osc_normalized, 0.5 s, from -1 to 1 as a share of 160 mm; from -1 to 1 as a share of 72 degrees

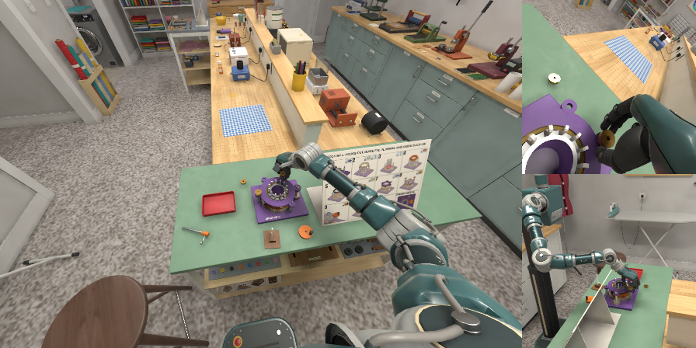R 631 -199 103, 1 0 -100, 97 25 1, 24, tips 15 27 125, 24 65 126, 6 67 126, -10 40 66, -21 39 59. Base. Head -10 50. Camera 130 -18 732, 63 -11 -77, -18 -98 0

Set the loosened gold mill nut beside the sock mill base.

[0.002, 0.000, 0.012, 0.000, 0.000, 0.000, 0.94, 0.022, 0.202, -0.079, -0.014, -0.111, -0.036, -0.005, -0.107, -0.043, 0.001, -0.004, -0.028, 0.010, 0.007, -0.031, 0.000, 0.000, 0.000, 0.000, 0.000]
